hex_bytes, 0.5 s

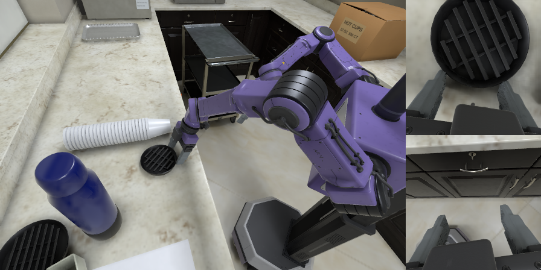R 179 557 639, -52 82 -23, -41 0 91, 77. L -61 616 462, -36 91 -18, -45 0 89, 77. Camera 636, 5 74 67, 100 -7 0

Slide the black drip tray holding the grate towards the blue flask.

8008008008008008002E5BCD7F89BD8008008002F3
